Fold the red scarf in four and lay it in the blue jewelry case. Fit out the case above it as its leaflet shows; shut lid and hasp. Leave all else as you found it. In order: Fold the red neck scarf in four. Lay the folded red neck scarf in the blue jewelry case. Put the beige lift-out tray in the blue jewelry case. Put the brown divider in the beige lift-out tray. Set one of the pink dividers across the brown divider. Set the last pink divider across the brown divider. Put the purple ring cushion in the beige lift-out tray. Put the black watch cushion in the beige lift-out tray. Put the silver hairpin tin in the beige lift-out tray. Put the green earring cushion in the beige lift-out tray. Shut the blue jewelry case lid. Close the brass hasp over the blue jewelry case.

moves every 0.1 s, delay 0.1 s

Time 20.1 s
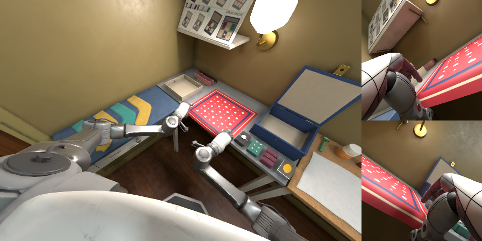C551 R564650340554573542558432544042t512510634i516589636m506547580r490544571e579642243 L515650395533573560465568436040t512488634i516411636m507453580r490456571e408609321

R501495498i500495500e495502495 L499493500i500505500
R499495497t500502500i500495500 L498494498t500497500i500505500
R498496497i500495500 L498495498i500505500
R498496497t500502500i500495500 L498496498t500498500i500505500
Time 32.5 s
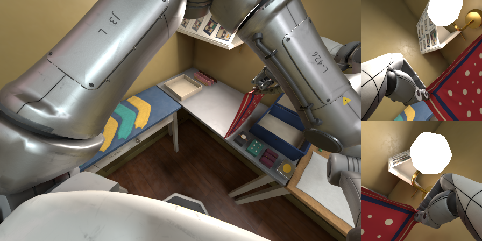C551 R619564388479581555471442576000t517543635i518555636m507549568r489547560e625593276 L563564336482586547529550419000t517456635i518446635m507451568r489454560e503496317

R469515532t505540478 L469516531499500499500t506458477e484478495
R466519536501500500500t505540478 L466518536498500499500t506458477e485477493
R466520535502501500500t505540478 L466519536498500499500t506458477e484488503
R468522533503501500500t505540478 L468521534t506458477e482501516
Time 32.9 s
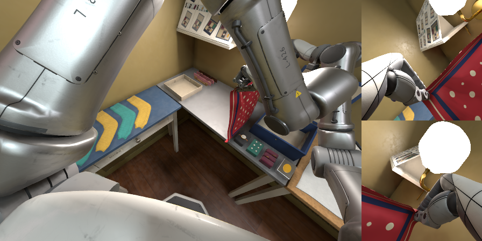C551 R609570399479581554471442576000t517543635i518555636m507549568r489547560e618594283 L552570348483587546530549418000t517456635i518446635m507451568r489454560e497487315

R469526532t505540478 L469524532499500499500t506458477e479515528
R470527531t505540478 L471527531t506458477e478521532
R472527529501500500500t505540478 L472527529t506458477e481521528
R473526528t505540478 L472526528t506458477e483519523
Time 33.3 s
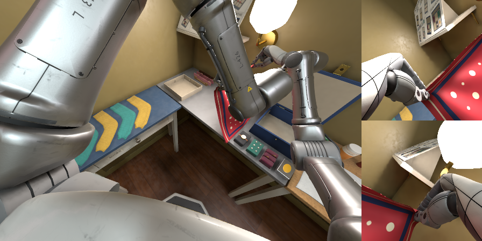C551 R596581413479580556472440575000t517543635i518555636m507549568r489547560e607597291 L540580362484588545530548417000t517456635i518446635m507451568r489454560e489490324

R474525526t505540478 L473525527500500500500t506458477e484518520
R474524526t505540478 L475524526t506458477e483520521
R476522525t505540478 L476522525t506458477e476526526
R476520524t505540478 L476520524t506458477e473529527
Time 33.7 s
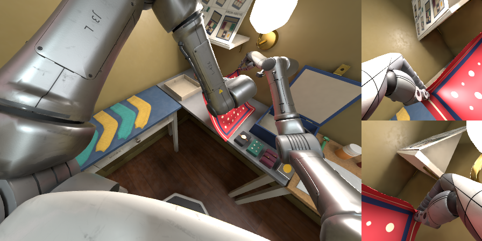C551 R586592425478580556471440574000t517543635i518555636m507549568r489547560e597596297 L529591374483588544530547417000t517456635i518446635m507451568r489454560e482497332

R477519522t505540478 L477519523t506458477e470531526
R481515518t505540478 L481515519t506458477e475526520
R486511513t505540478 L485512513t506458477e480522515
R493505506t505540478 L492506507t506458477e488515509
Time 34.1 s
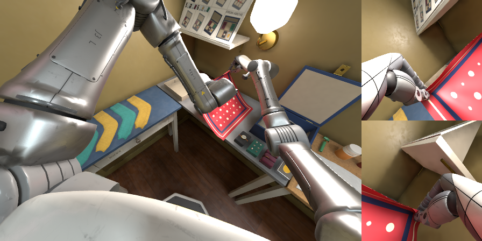C551 R577600434478580556471440574000t517543635i518555636m507549568r489547560e589593302 L521600383483588544530547417000t517456635i518446635m507451568r489454560e471508341

Rt505540478 Lt506458477
Rt505540478 Lt506458477
R500498498t505540478 Lt506458477
Rt505540478 Lt506458477
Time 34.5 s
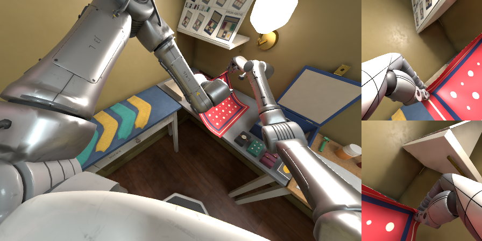C551 R575602436479580557472440574000t517543635i519555636m507549568r489547560e587592304 L519601385484588545530547417000t517456635i518446635m507451568r489454560e467511344

Rt505540478 Lt506458477
Rt505540478i508461476 L499499499t506458477
Rt505540478 L499499499t506458477
Rt505540478 Lt506458477
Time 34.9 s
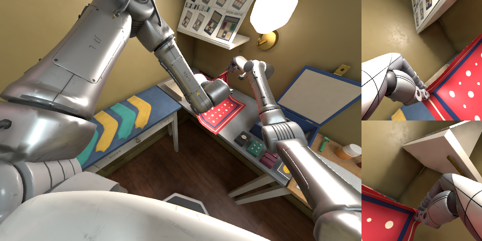C551 R575602437479580557472439574000t517543635i518555636m507549568r489547560e587592304 L519602385484588545530547417000t517456635i518446635m507451568r489454560e467511343

Rt505540478 Lt506458477
Rt505540478 Lt506458477
Rt505540478 Lt506458477
Rt505540478 Lt506458477
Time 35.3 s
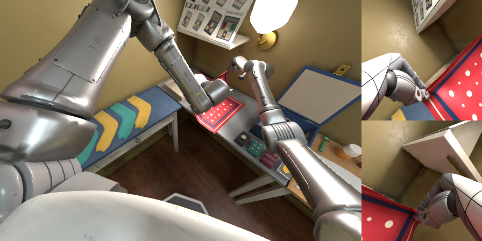C551 R575602437479580557472439574000t517543635i518555636m507549568r489547560e587592304 L519601385484588545530548417000t517456635i518446635m507451568r489454560e467511344

Rt505540478 Lt506458477
R499500498t505540478 L500501498t506458477
R500505498499500500500t505540478 L501506497t506458477
R501513496t505540478 L503513494501500500500t506458477
R504521494498500499500t505540478 L507521490502500500500t506458477
R508525489497500499500t505540478 L512526485502500501500t506458477
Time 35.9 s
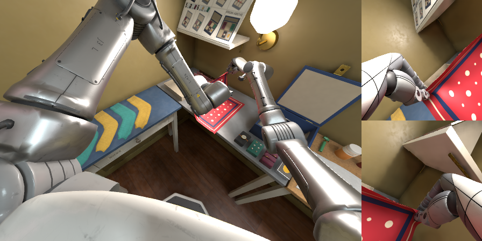C551 R576604436479580556472440575000t517543635i518555636m507549568r489547560e587592304 L520604384484588545530548417000t517456635i518446635m507451568r489454560e469514344

R514523482497500499500t505540478 L518525479502500501500t506458477e529525498
R520520476497500499500t505540478 L522521474t506458477e533522494
R523519472496500498500t505540478 L524519471t506458477
R525520470495500498500t505540478 L525521469t506458477
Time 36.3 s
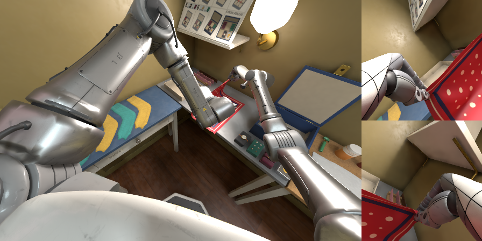C551 R581615430480583553471444577000t517543635i518555636m507549568r489547560e591599298 L526614377483586547529550419000t517456635i518446635m507451568r489454560e480523343

R524522471494500498500t505540479 L525523470501500500500t506458477
R524524472494500498500t505540479 L524526471t506458477e532529488
R522525473494499498500t505540479 L523526473501500500500t506458477
R520525475494499498500t505540478 L520526475t506458477
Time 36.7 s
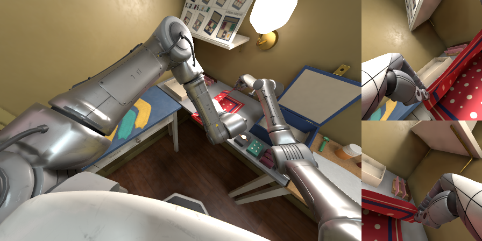C551 R592624418483587547470450581000t517543635i518555636m507549568r489547560e598606289 L537624365483586548529551419000t517456635i518446635m507451568r489454560e492534339

R518524478494500498500t505540478 L518525477501500500500t506458477
R516524480495500498500t505540478 L516524480t506458477
R513521483496500499500t505540478 L513522483t506458477e518524487
R511519486497500499500t505540478 L510520486t506458477e514523489
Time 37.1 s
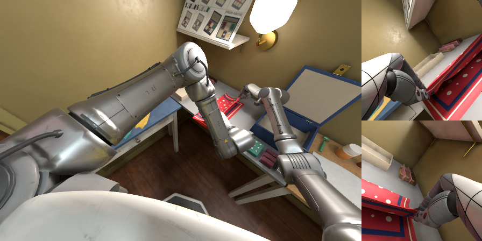C551 R600635409485590540468457585000t517543635i518555636m507549568r489547560e603610283 L545635356482585549529552420000t517456635i518446635m507451568r489454560e502546334

R508518489t505540478 L508518488t506458477e507526493
R505516492498500499500t505540478 L506516491t506458477e499530498
R503511494t505540478 L504512494t506458477e496525500
R502507496t505540478 L501508496t506458477e498518499
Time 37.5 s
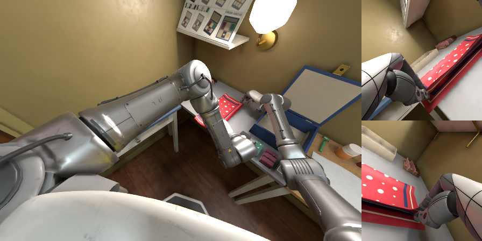C551 R604643404486592537468460586000t517543635i518555636m507549568r489547560e604612279 L549643351482585549529552420000t517456635i518446635m507451568r489454560e505556331

Rt505540478 Lt506458477e498508500
Rt505540478 Lt506458477
Rt505540478 Lt506458477
R499498499t505540478 L499499500t506458477
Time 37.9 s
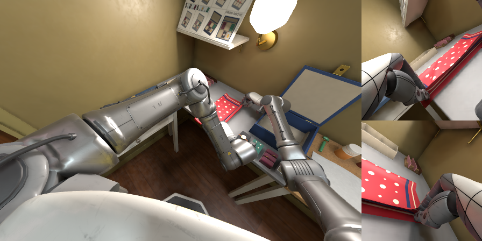C551 R605645403486592536468461586000t517543635i518555636m507549568r489547560e604612279 L550645350482585549529552420000t517456635i518446635m507451568r489454560e504560331

Rt505540478 Lt506458477
Rt505540478 Lt506458477
Rt505540478 L499499499t506458477
R499498499t505540478 Lt506458477
Rt505540478 Lt506458477
Rt505540478 Lt506458477
Rt505540478 Lt506458477
Rt505540478 Lt506458477
Rt505540478 Lt506458477
Rt505540478 Lt506458477
Rt505540478 Lt506458477
Rt505540478 Lt506458477
Rt505540478 Lt506458477
Rt505540478 Lt506458477
Rt505540478 Lt506458477
Rt505540478 Lt506458477
Rt505540478 Lt506458477
Rt505540478 Lt506458477
Rt505537481i507464479r500499500 Lt505461480i507536479m500500501
Rt501517492i503485492m500499504r500498504 Lt501483492i503515492m500501504r500501504
Rt497485500i499517501m500499509r500499505 Lt497514499i499483501m500500507r500503508
